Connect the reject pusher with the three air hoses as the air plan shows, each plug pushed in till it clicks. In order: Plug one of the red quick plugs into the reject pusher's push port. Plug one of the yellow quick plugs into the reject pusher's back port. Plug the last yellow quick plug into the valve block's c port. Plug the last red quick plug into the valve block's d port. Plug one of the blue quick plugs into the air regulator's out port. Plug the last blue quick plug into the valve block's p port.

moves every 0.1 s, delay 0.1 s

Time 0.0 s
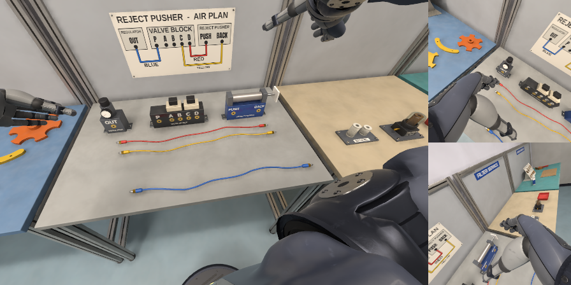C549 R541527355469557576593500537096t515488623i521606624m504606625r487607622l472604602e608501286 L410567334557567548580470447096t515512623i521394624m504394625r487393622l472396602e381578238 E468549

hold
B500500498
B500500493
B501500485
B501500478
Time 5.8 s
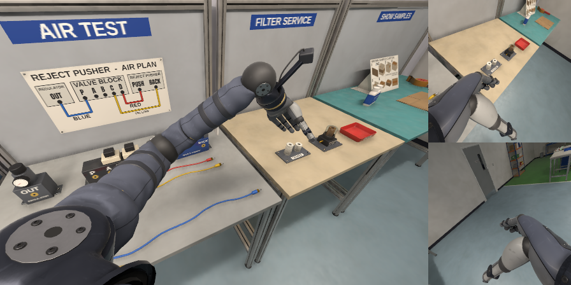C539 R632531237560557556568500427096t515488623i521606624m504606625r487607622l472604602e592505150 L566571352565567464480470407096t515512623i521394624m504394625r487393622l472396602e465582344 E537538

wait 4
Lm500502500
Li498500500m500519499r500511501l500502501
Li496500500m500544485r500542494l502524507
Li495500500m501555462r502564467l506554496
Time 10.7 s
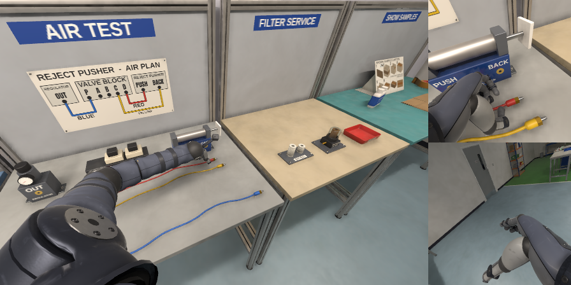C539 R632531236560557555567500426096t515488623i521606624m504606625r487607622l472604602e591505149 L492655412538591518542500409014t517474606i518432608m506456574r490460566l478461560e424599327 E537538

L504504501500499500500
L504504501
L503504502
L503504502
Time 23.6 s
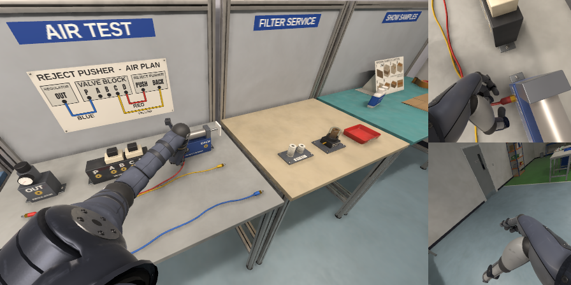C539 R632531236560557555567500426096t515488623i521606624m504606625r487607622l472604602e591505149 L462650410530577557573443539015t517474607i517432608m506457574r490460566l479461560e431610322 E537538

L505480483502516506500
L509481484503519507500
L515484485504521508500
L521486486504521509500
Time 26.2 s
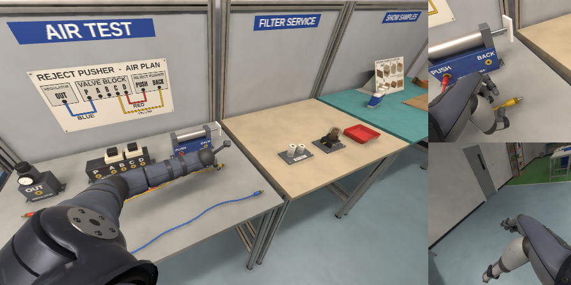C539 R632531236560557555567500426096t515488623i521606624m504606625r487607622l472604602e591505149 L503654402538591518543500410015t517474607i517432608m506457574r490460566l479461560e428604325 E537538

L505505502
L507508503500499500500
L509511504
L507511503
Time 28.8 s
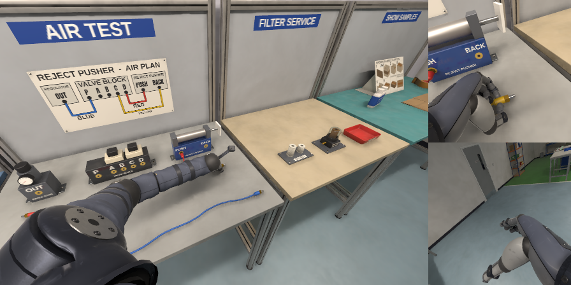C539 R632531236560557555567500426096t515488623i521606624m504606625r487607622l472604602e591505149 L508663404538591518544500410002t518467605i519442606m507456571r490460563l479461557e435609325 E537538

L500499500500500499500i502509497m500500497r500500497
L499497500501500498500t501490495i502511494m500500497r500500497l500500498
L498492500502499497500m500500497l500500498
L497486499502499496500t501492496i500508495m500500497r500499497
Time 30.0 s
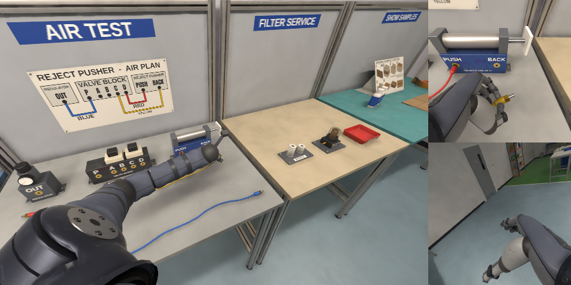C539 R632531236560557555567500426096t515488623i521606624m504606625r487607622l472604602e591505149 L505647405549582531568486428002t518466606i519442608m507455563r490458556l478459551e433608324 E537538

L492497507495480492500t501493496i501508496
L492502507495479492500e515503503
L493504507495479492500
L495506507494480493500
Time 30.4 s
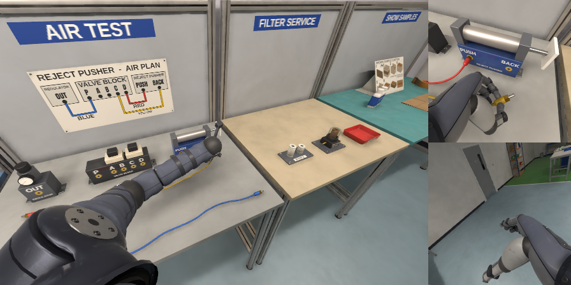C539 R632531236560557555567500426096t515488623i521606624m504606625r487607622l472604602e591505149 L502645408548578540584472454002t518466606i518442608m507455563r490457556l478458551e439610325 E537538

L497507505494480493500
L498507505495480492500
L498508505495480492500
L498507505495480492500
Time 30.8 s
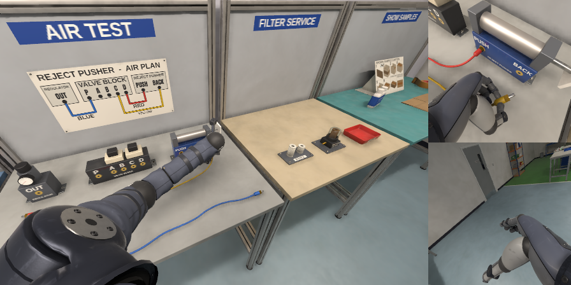C539 R632531236560557555567500426096t515488623i521606624m504606625r487607622l472604602e591505149 L500648411544576547590459483002t518466606i518442608m507455563r490457556l478458551e447612326 E537538

L498507505495479492500
L498507505495479492500
L499507504495481493500
L499505504496484494500e513495505
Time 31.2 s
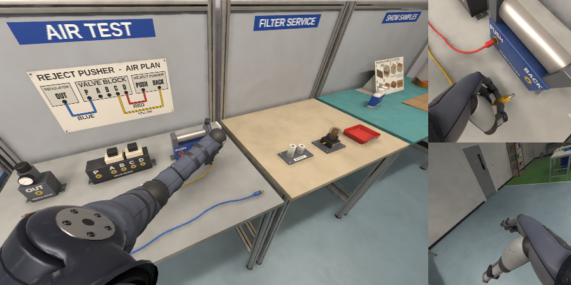C539 R632531236560557555567500426096t515488623i521606624m504606625r487607622l472604602e591505149 L499651413538575554585449510002t518466606i518442608m507455563r490457556l478458551e456612327 E537538

L499504503497487495500e509495505
L499503502498491497500
L499502501499495498500
hold
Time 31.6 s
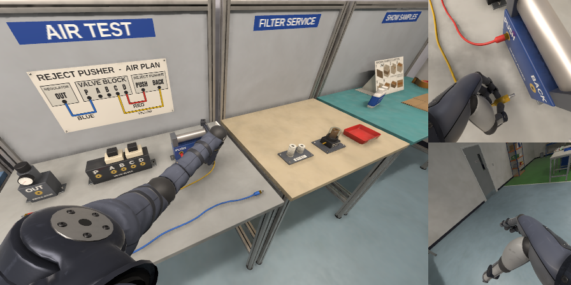C539 R632531236560557555567500426096t515488623i521606624m504606625r487607622l472604602e591505149 L498653415532575557576443532002t518466606i518442608m507455563r490457556l478458551e461610329 E537538

hold
hold
L499499503499501500500
L497499507497502499500
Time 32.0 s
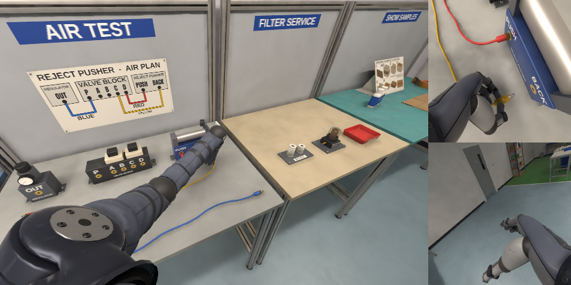C539 R632531236560557555567500426096t515488623i521606624m504606625r487607622l472604602e591505149 L498653415532575558574442534002t518466606i518442608m507455563r490457556l478458551e461610329 E537538

L495498511496503498500
L494497514495504498500
L495498514496503498500
L496498512498502498500t501492496i502509494
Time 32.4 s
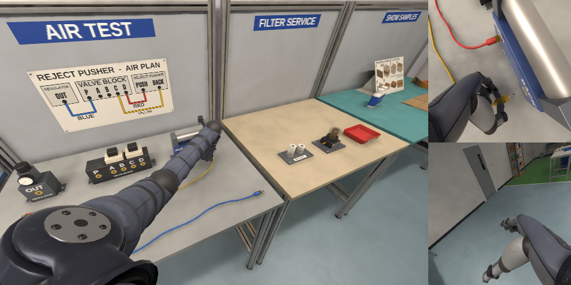C539 R632531236560557555567500426096t515488623i521606624m504606625r487607622l472604602e591505149 L496653419536578552575443534002t518466606i518442608m507455563r490457556l478458551e463606332 E537538

L497499508499501499500t501493497i502509495
L498499504
L499500501
hold
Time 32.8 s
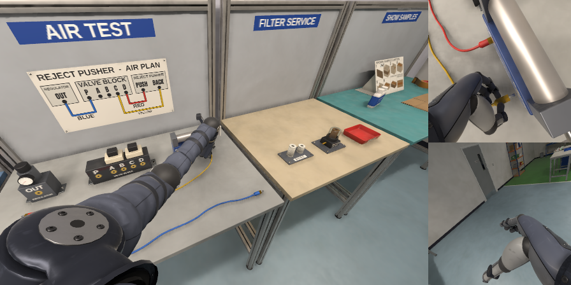C539 R632531236560557555567500426096t515488623i521606624m504606625r487607622l472604602e591505149 L495652423538578550574442534002t518466606i519442608m507455563r490457556l478458551e464602335 E537538

hold
L499500501
L498500502
L498500503
L499500503
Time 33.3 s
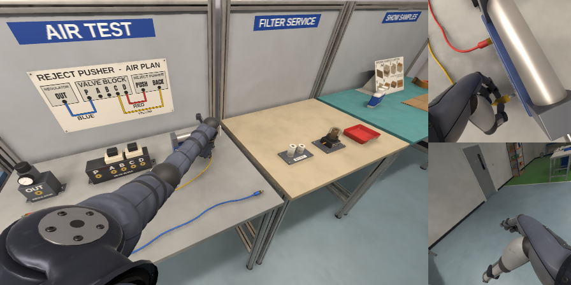C539 R632531236560557555567500426096t515488623i521606624m504606625r487607622l472604602e591505149 L494653423538578550574442534002t518466606i519442608m507455563r490457556l478458551e464602335 E537538

L499500503
L498500503
L498499504
L498499504
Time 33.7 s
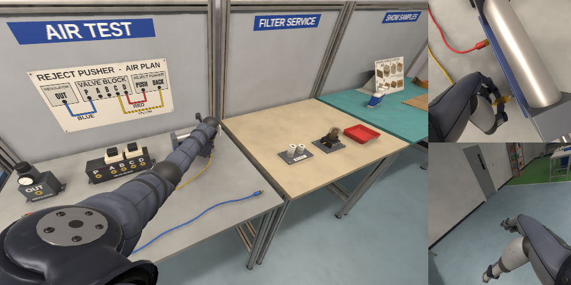C539 R632531236560557555567500426096t515488623i521606624m504606625r487607622l472604602e591505149 L494653425538578550574442534002t518466606i519442608m507455563r490457556l478458551e465601336 E537538

Lt501492496i501509494
Lt502490495i502511493
Lt502488494i503513492
Lt502486492i503515490
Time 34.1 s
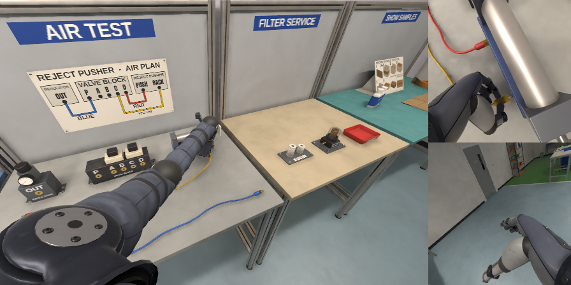C539 R632531236560557555567500426096t515488623i521606624m504606625r487607622l472604602e591505149 L493652426538578550574442534002t518466606i518442608m507455563r490457556l478458551e465600336 E537538

Lt503483490i504517488
L498500504i504518488
L497499506i504518487
L496499507
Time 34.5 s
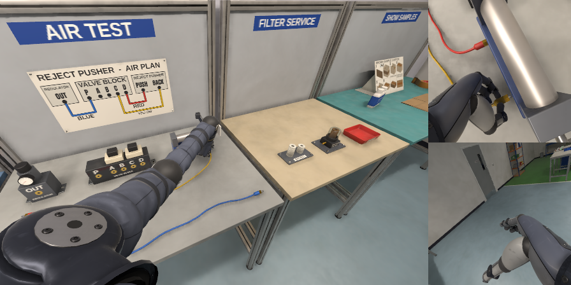C539 R632531236560557555567500426096t515488623i521606624m504606625r487607622l472604602e591505149 L493652426538578550574442534002t518466606i518442608m507455563r490457556l478458551e466600337 E537538

L496500507
L495500508
L494499510
L494499511
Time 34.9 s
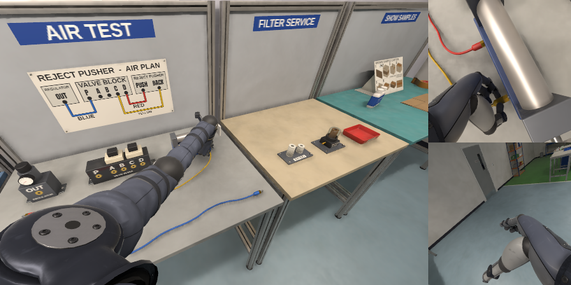C538 R632531236560557555567500426096t515488623i521606624m504606625r487607622l472604602e591505150 L493653428538578549574442534002t517466606i518442608m507455563r490457556l478458551e467598338 E537538

L493500512
L494500511
L494500511t504483490i504518488
L494500511
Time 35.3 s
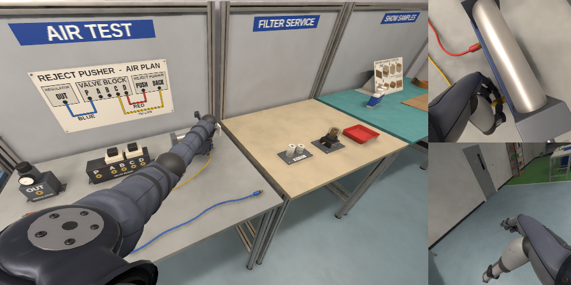C538 R632531236560557556567500426096t515488623i521606624m504606625r487607622l472604602e591505151 L492652430538578549574443534002t515465605i518442608m507455563r490457556l478458551e468595340 E537538

hold
hold
hold
L497500504
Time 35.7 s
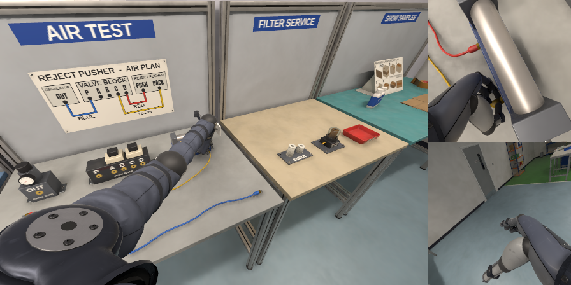C538 R632531236560557556567500426096t515488623i521606624m504606625r487607622l472604602e591505150 L492652431538578549574443534001t514465605i518441608m507455563r490457556l478458551e469594340 E537538

L499500499
L501501496
L502501494
L501500494
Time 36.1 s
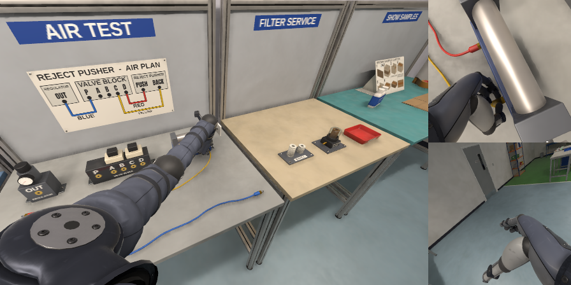C539 R632531236560557555567500426096t515488623i521606624m504606625r487607622l472604602e591505149 L492652429538578550574442534002t515465606i518442609m507455563r490457556l478458551e467597337 E537538

L501500495
hold
L502500496
L501500496
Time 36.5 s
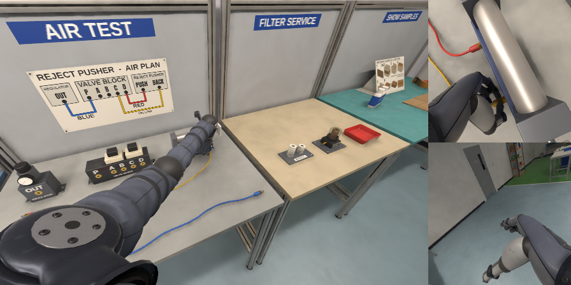C539 R632531236560557555567500426096t515488623i521606624m504606625r487607622l472604602e591505149 L492652428538578550574442534002t517466606i519442609m507455563r490457556l478458551e467597337 E537538

Lt502486493i503514491
L501500497t500495497i501505497
Lt500501500i500499500
Lt500503500i500498500
Lt500504501i500497500
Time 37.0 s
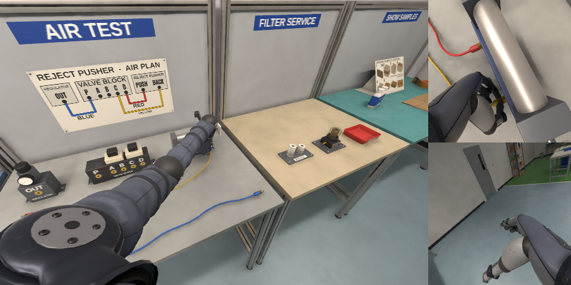C539 R632531236560557555567500426096t515488623i521606624m504606625r487607622l472604602e591505149 L492652428538578550574442534002t517466606i518442609m507455563r490457556l478458551e467597337 E537538

Lt500505501i500496500
Lt500506501i499492499m500501505r500502504l501502502
Lt500504500m500500506r500501503l500501503
Lm500500507r500502507l501502506
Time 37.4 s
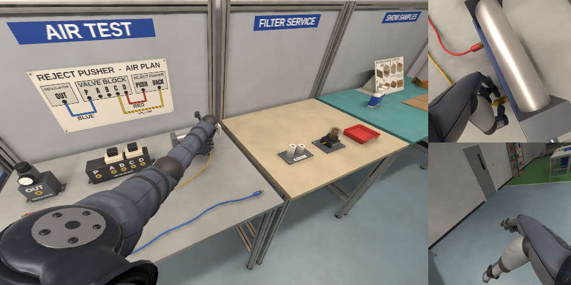C539 R632531236560557555567500426096t515488623i521606624m504606625r487607622l472604602e591505149 L492652428538578550574442534009t517471607i518438609m507455563r490457556l478458551e467598337 E537538

L500499499m500500506r500501504
L499498497m500501505l500500502
L498495495500501500500r500500502l500500502
L497490492501502501500r500500502
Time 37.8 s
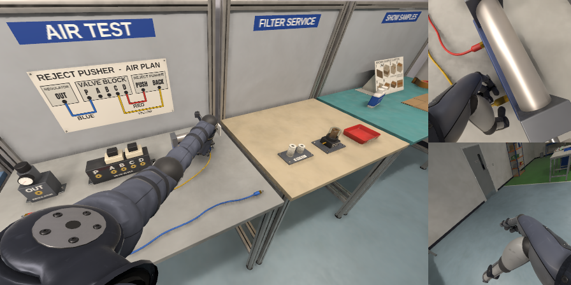C539 R632531236560557555567500426096t515488623i521606624m504606625r487607622l472604602e591505149 L493652428538578550574442534015t517474607i517432608m507456572r490459562l479461557e466598337 E537538

L497486490501504501500r500500502l501501503
L498481487503509501500r500500502
L500476486505513502500
L500473488506517503500r500501501e472507494
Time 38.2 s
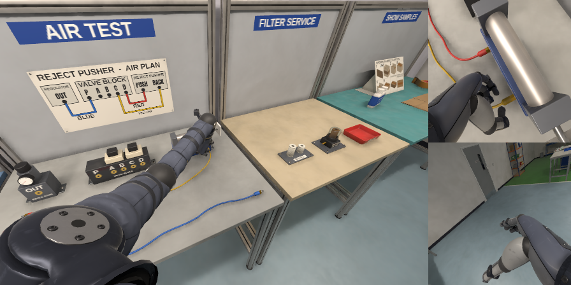C539 R632531236560557555567500426096t515488623i521606624m504606625r487607622l472604602e591505149 L492646423540577549577443527014t517474607i517432608m507457574r490459565l479461559e459603334 E537538

L502472489507521503500
L502473488507523504500
L502474486507523504500
L500476484507522503500
